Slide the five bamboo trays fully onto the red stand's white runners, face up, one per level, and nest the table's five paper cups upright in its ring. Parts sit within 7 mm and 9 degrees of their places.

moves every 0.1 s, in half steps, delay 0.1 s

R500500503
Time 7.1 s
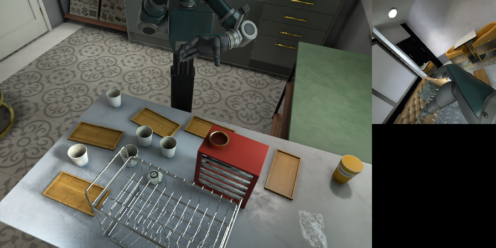C547 R514604417469514406405494531096t515488623i521606624m504606625r487607622l472604602e494560489

hold
Ri501500500r500489501l500498501
R500498503i502500500m501500500r500458494l502476507
Rm502500500r502436467l506446496
Rm502500500r503448447l507438468
Ri501500500r502476454l504461454
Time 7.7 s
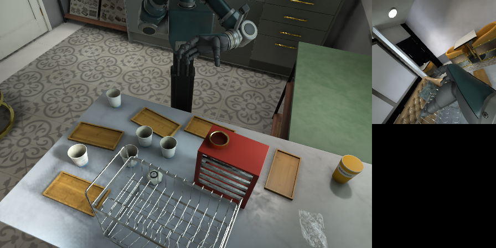C547 R514604417469514406405494531096t515488623i523605624m505606625r488565615l474579609e493560489

Rr501496475l502487462
Rr500500493l500501483
hold
Rr500500498l501500498 B496496500
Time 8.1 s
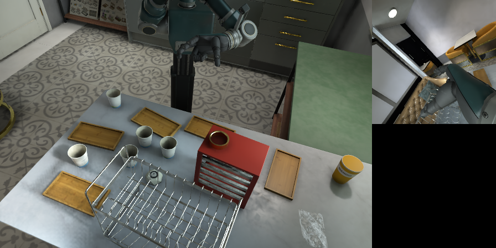C547 R514604417469514406405494531096t515488623i524605624m506606625r490540568l478539562e493560489

B487488500
B475477500
B468470500
B469470500
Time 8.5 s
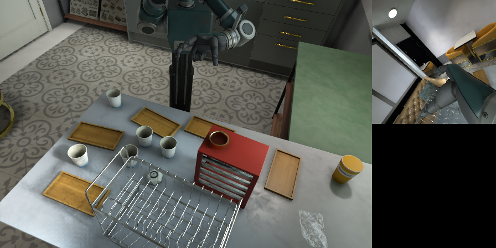C547 R511605420468514406405493531096t515488623i524605624m506606625r490540566l479539560e489560494

B478479500
hold
hold
hold
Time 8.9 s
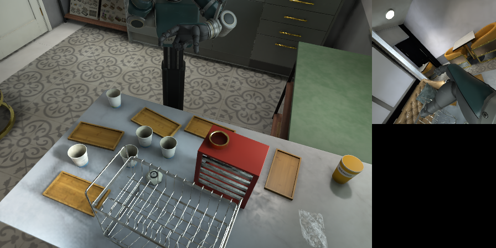C547 R498604432469514406405495531096t515488623i524605624m506606625r490540566l479539560e480561503

hold
hold
hold
hold
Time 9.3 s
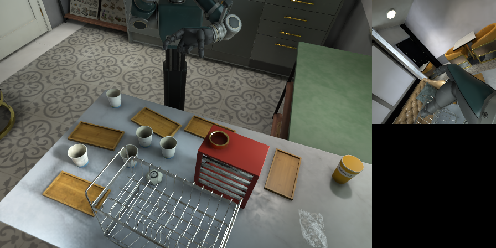C547 R502605429469514406405494531096t515488623i524605624m506606625r490540566l479539560e481560502

hold
hold
hold
R494512498506496500500t500502500i500496501m500498500e480504480
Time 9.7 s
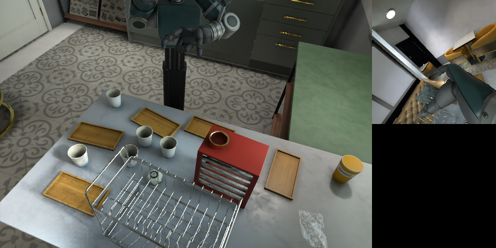C547 R501604430469514406405494531096t515488623i524605624m506606625r490540566l479539560e481561502

R485526493511494496500m500499500e459510459
R470546482520490496500t500506502i500495502m500497501r500501498l500500498e435518438
R464560474525486495500t502502501i500499500m500497500r500501500l500500499e417528428
R460570470531482495500e404544419
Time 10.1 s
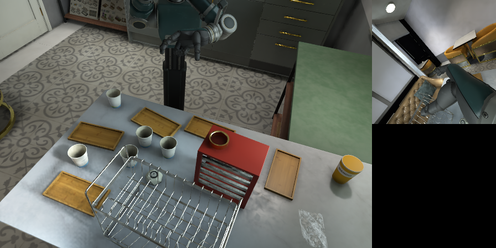C547 R499609428472521406404493527096t515490623i524601625m506605625r490540566l479539560e474562496

R458574472532482496500t499500500i500501500r500500501l500500501e410540435
R458576472532482496500e426530457
R463576473532480496500e439522473
R464578474534480498500e434534469
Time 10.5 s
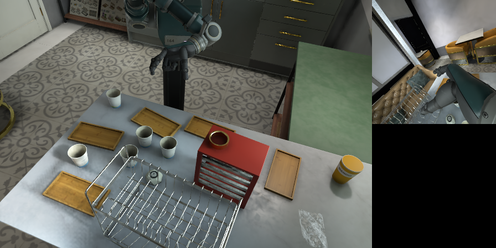C547 R490625421485542411401492513095t515492624i524602626m506602625r490540566l479539559e457569483

R464580477534482498500e433540468
R467584480534482498500
R472586486533480499500
R483584498531480498500
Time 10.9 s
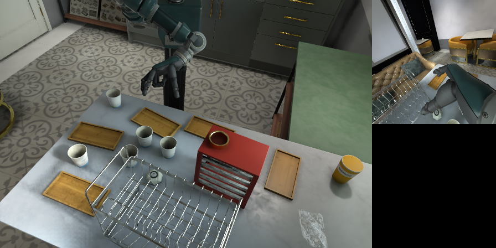C547 R483642416497562421400493498095t515492624i524602626m506602625r490540566l479539560e444576478

R493578508527482497500
R502562510521486497500
R505546510514490499500
R505524507507494501500
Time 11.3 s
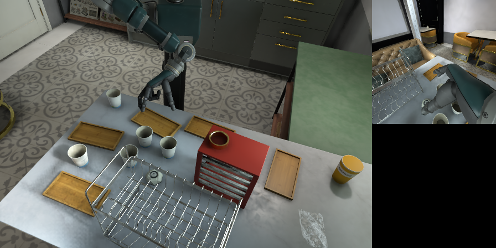C547 R481658417507575435401496485095t515492624i524602626m506602625r490540566l479539560e437582474

hold
hold
hold
hold
R503498503
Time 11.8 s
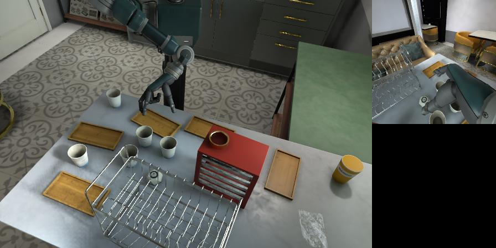C547 R482661418509578438402497482095t515492624i524602626m506602625r490540566l479539560e437584473

R505498504
R506496505
hold
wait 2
R505516504504496501500
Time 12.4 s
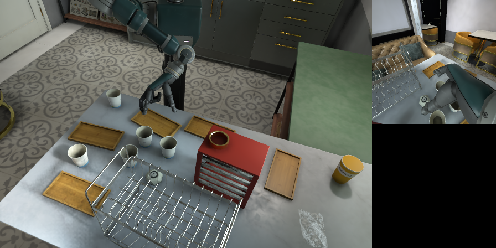C547 R482661418509578437402497482095t515492624i524602626m506602625r490540566l479539560e437584473

R508534507510492501500
R512558513514486502500
R517570517517482504500
R523586520520478507500e501558469
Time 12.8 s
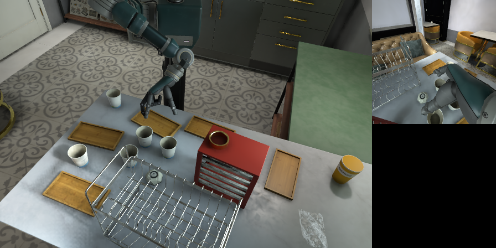C547 R483667419511581442403497477095t515492624i524602626m506602625r490540566l479539560e437586472

R525590519522476508500e502566467
R524596518522474508500e496576468
R521596516521474510500e501578472
R518592513519476511500e498578475
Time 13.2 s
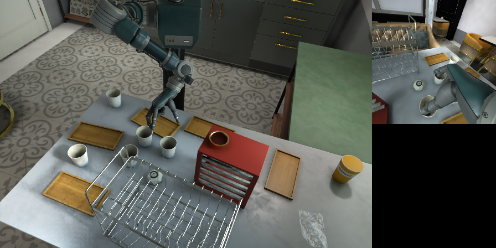C547 R488685423515589457408497461095t515492624i524602626m506602625r490540566l479539560e437598466

R513580509515478510500e499576480
R509562505511484509500e496560486
R503544503508490507500e501534493
R503520503e503514497
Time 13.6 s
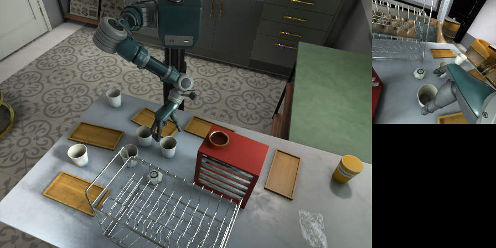C547 R490702425514594470415496448095t515492624i524602626m506602625r490540566l479539560e437613461

R503506503e498506499
Re497500500
hold
R502498501500498500500
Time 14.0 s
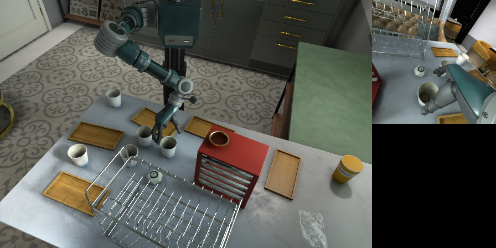C547 R490705425514595472416496446095t515492624i524602626m506602625r490540566l479539560e438615461

R502498501
R502498501500500500500
R502506501
R502518501e498524496
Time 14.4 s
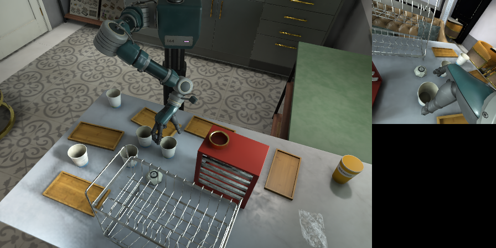C547 R490705425514595472416496445095t515492624i524602626m506602625r490540566l479539560e438614461

R502534501e494542495
R502542501e494552495
R502542501
R502534501500500500500
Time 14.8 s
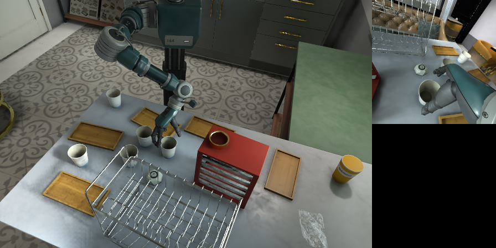C547 R490711425514595472416496445095t515492624i524602626m506602625r490540566l479539560e437621460

R503524503
hold
R503502503
hold
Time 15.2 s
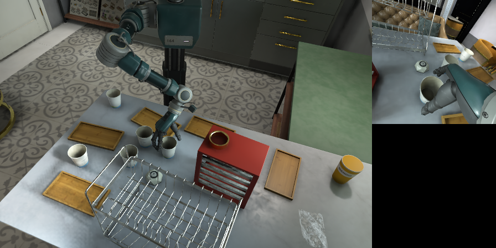C547 R490716425514595472416496445095t515492624i524602626m506602625r490540566l479539560e438625460

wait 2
Rt500502500m500497500
Rt500508500i500494500m500492500
Rt500512500i500491500m500488500
Rt500511500i500491499m500488500
Rt500511500i500491499m500488500
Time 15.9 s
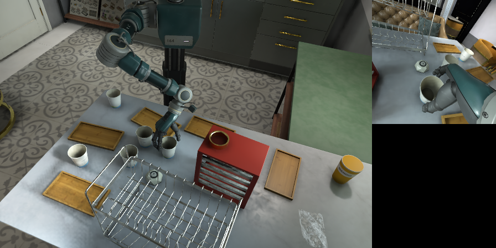C547 R490716425514595472416496445081t515499625i524595626m506595625r490540566l479539560e438625460

Rt500505500i500490500m500495500
Rt500502500i500501500m501500500
Rt500506500i500501500m500499499r500500498l500500499
R502498501t501508500i500501500r500500497l501500497
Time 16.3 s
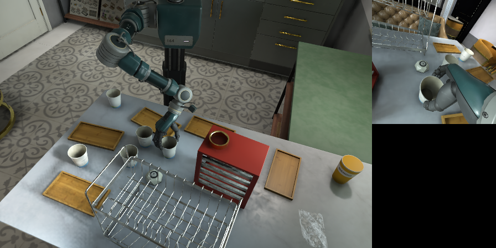C547 R490716425514595472416496445068t515505624i524588626m506587625r490540566l479539560e438625460

R502494501i500497500m500496500
R502488501i500495500m500495500r500500497
R500480503t500505500m500494500r500500497l500500497
R502472504
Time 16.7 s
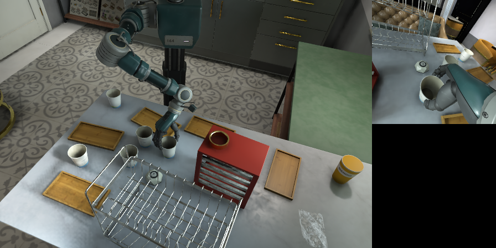C547 R490715425514595472416496445066t515508624i524590625m506588625r490540563l479539557e438625460

R503458503t499506500r500500497
R503446503r500501498l500501498
R502448501
R502460501
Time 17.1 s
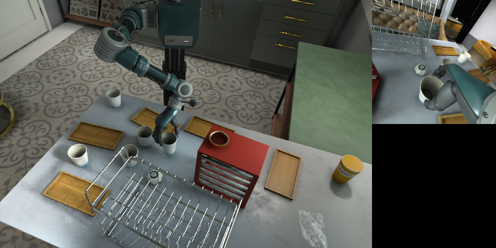C547 R490708425514595472416496445064t515508624i524588625m506586625r490540560l479539554e436620461

R502478501t501506500r500501499l500501499
hold
hold
Rt500507500i500496500m500496499
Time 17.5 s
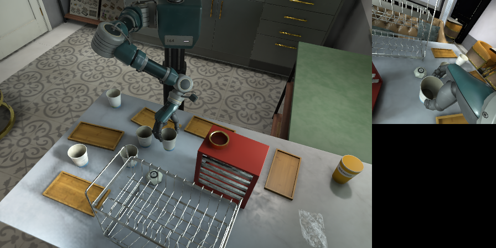C547 R490702425514595472416496445063t515509624i524588625m506586625r490542559l478541553e435616461

hold
hold
hold
hold
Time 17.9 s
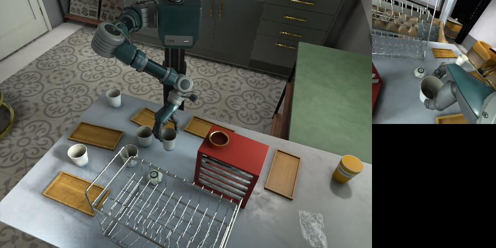C547 R490702425514595472416496445062t515509624i524587625m506585625r490542558l478541552e435616461

R500500503
hold
hold
R503500503
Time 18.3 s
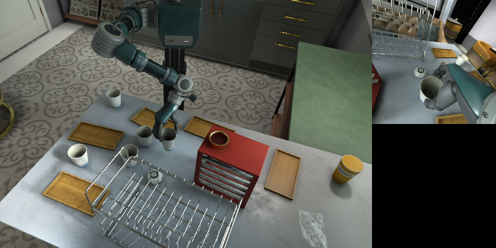C547 R490702425514595472416496445061t515510624i524586625m506585625r490542558l478541552e434616461

hold
R508490499499498502500
R514472493499494502500t500506500i499497500m500496500
R526448485499490502500
R540426479499486502500
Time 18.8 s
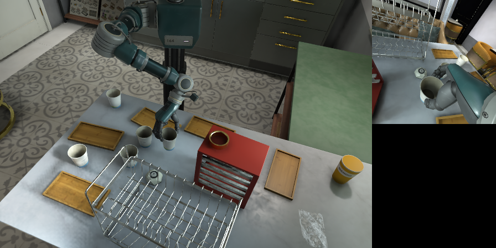C547 R491700424514595472417496444060t515510624i524586625m506584625r490542558l478541552e435615461

R548408473497482503500
R552400471497480503500
R549398471497480503500
R547396470497480503500
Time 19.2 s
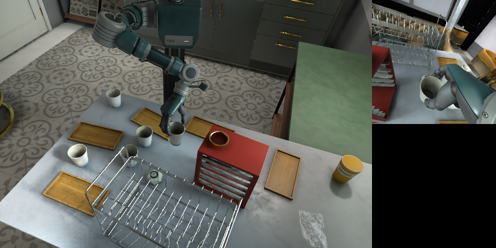C547 R499684419515595473424494435059t515510625i523586625m506584625r490542558l478541552e437606463

R546394468497482503500
R546394468497482503500
R550398467499482502500
R557404462499482502500
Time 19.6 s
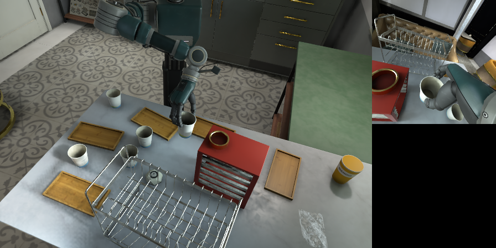C547 R508663412517595474433492426059t515511625i523586625m506584625r490542558l478541552e440596466

R566414457500482500500
R579430452501482498500
R586452450501482496500
R586476453501482496500t499506499i501497500m500496500
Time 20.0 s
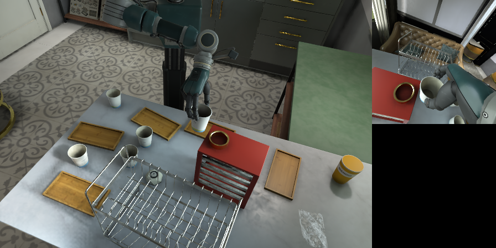C547 R521646403520595477443492418059t515511625i523586625m506584625r490542558l478541552e449592467

R571498461501482496500
R545516476501486496500
R522520490501490496500
R507512498
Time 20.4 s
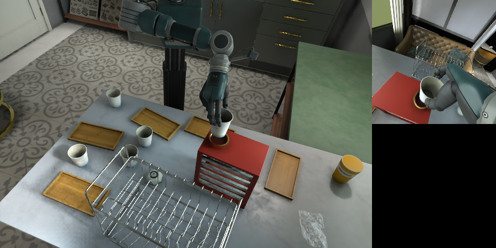C547 R536644395525595481453495412058t514511624i524585625m506583625r490542558l478541552e460596465

R502502501498498499500
R500500503
hold
R500502503e502512494
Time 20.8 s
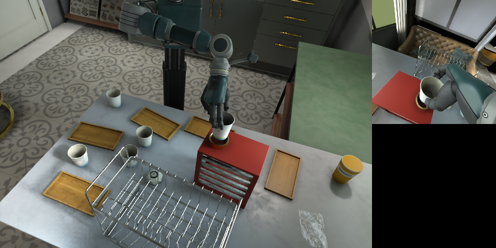C547 R536646395527595482455496411058t514511624i524585625m506583625r490542558l478541552e460598465

R503510505497500503500t501505500e502518494
R505522510496500505500l500500501e505524491
R505530510i499498500e505530488
R505534507499502502500m500497500e504530490
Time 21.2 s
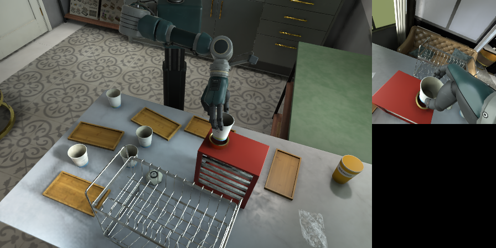C547 R536648395525595481455494411058t515511624i524585625m506583625r490542558l478541553e460600464

R502536504
R502534504499500502500
R500520503
R500506503
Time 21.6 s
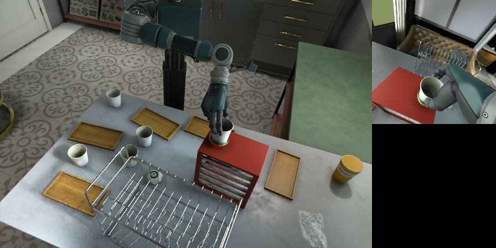C547 R537655396524595480455493411058t515511624i523585625m506583625r490542558l478541553e460605462

R500500503
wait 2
Rt500502500i500499500m500499500
Rt499500500i500500501m500499500
Rt500499500i500501500m500501500
Rt500498500i500502500m500502500
Rt500498500i500503499m500503500
Rt500497500i500503500m500503500
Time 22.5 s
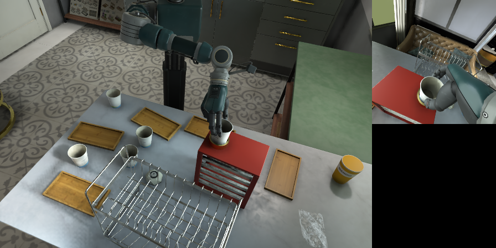C547 R537656396524595480455492411061t515510624i523586625m506584625r490542558l478541553e460605462

Rt500491500i500508500m500508500r500500502l500500502
Rt500487501i500509501m500513500r500499505
Rt500485500i500511500m500514500
Ri500506500r500499505l501499504
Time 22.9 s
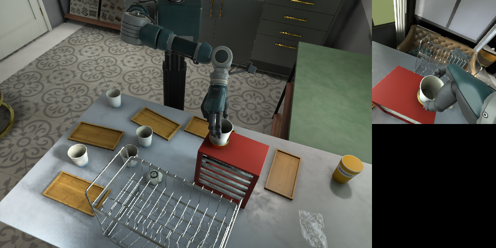C547 R537656396524595480455492411077t515501625i523594626m506592626r490541560l478541555e460605462

Ri500504500r500500502l501498503
Rr500500502l501499503
R500488503
R500468503l500500501
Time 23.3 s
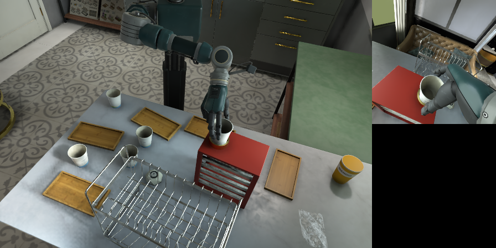C547 R537656396524595480455492411096t515491624i524602626m506602626r490541565l479539558e460605462

R499450504500502500500
R495446506500504500500r500500501
R483464514502506501500
R462488523500510503500
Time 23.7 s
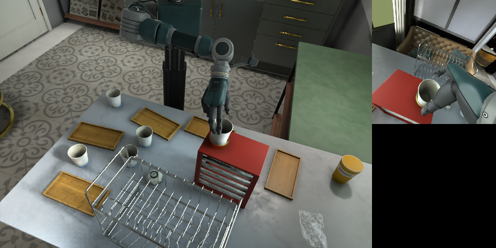C547 R536648396524595480454493412095t515491624i524602626m506602626r490541566l479539559e460601464

R440518535499512502500
R424540545499512502500
R414558550500514500500
R413566552500516500500
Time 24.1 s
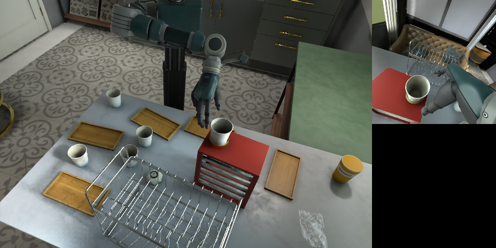C547 R526650402521595477448492415095t515491624i524602626m506602626r490541566l479539559e450599464

R416570551500518500500
R420572552500520500500
R422572554498522499500
R422570554498524496500
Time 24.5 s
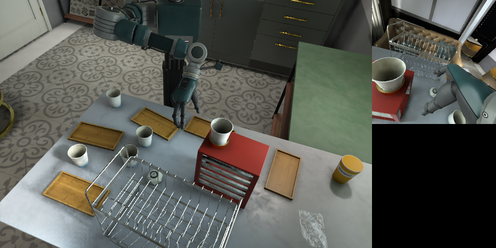C547 R508664412519595474438491422095t515491624i524602626m506602626r490541566l479539559e436603464

R420568555500522497500
R417568555501520498500
R419564557501518498500
R416562557503516500500
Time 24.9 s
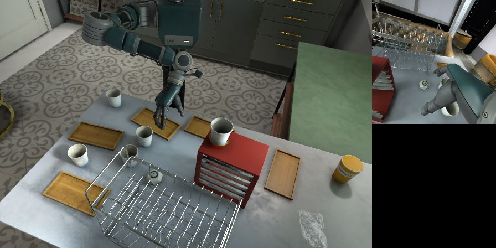C547 R492677422517594471426492433095t515491624i524602626m506602626r490541566l479539559e425609466

R418562558503512500500
R417564555504510501500
R424568554506510500500
R434572546506510500500
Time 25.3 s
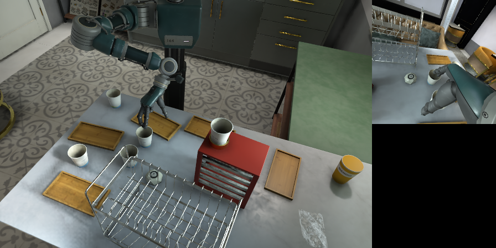C547 R474690433515595471421494440095t515491624i524602626m506602626r490541566l479539559e412615470

R451568535506510500500
R470556522504508501500e488528505
R488536511e497518500
R499518504502502501500e501508498
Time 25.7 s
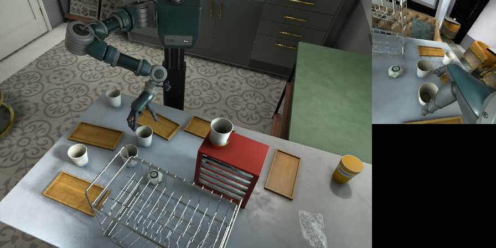C547 R463703440513595473417496445095t515491624i524602626m506602626r490541566l479539559e405623473

hold
R502498501
hold
hold
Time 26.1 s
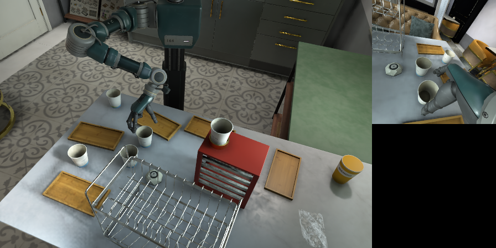C547 R463706441513596474416496446095t515491624i524602626m506602626r490541566l479539559e406624472

hold
hold
R504498501
hold
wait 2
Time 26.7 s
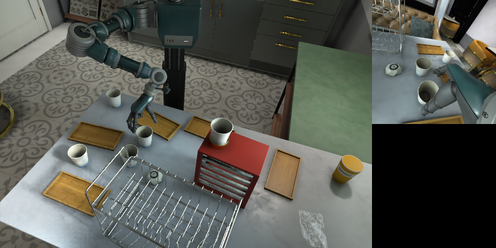C547 R463706441513596474416496445095t515491624i524602626m506602626r490541566l479539559e406623472

R500512500
R498524499
R498538499
R498540499
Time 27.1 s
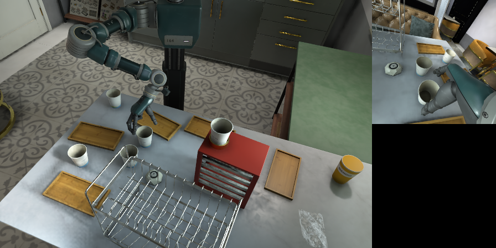C547 R463709440513596474416496446095t515491624i524602626m506602626r490541566l479539559e406625472

R499538502
R500528503
R502516501
hold
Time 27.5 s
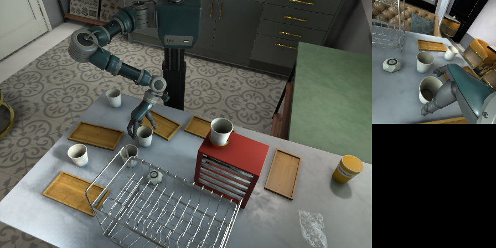C547 R462716440513596474416496445095t515491624i524602626m506602626r490541566l479539559e407629471

hold
R502498504
hold
Rt500506500i500497500m500495500
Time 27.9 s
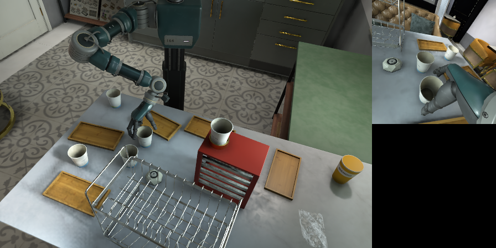C547 R462716440513596474416496445095t515491624i524602626m506602626r490541566l479539559e407630471

Rt500511500i500491500m500489500
Rt500512500i500490500m500489500
Rt500511500i500491499m500488500
Rt500506500i500490500m500490500
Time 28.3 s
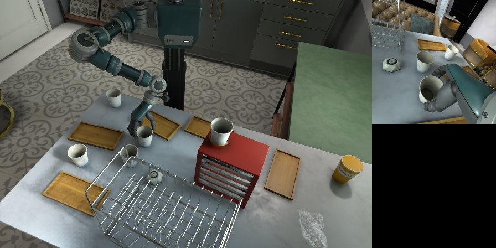C547 R462716440513596474416496445074t515503624i523592626m506591626r490541566l479539559e407630471

Rt500501500i500502500m500495500
Rt500504500i500501500m500500499r500500499
Rt500510500i500499500m500500499r500500497l500500498
R502496501
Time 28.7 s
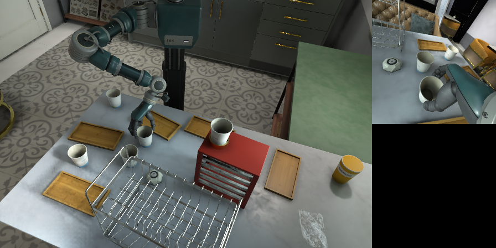C547 R462716440513596474416496445069t515505624i523591626m506588625r490541566l479539559e407630471

R502492501t500507500i500497500m500496500r500500497l501500497
R503484503i500496500m500495500r500500497
R503476503l501501498
R503464503r499500497l500500498
